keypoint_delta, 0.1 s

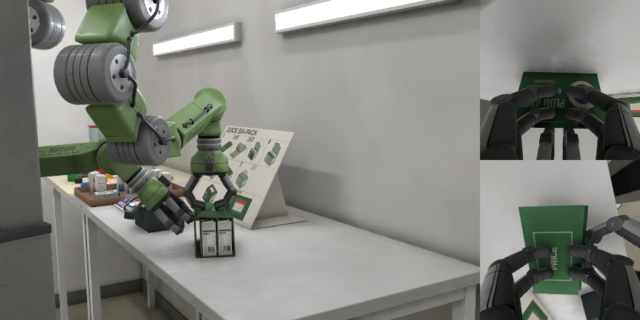R -80 290 1308, -1 100 0, -100 -1 -8, 20, tips 18 -18 130, 18 18 131, -18 18 131, -18 -18 130. L -134 329 1303, 69 72 6, -8 0 100, 12, tips 18 14 131, 18 -14 130, -18 -14 130, -18 14 130. Base. Camera 387, 0 13 99, 100 2 0

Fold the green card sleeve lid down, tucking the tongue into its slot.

R499504501507500499498501498t500501500i500500500m500500500r500500500 L501500500500500505500500496t500501500i500500500m500500501r500500500 B500500500
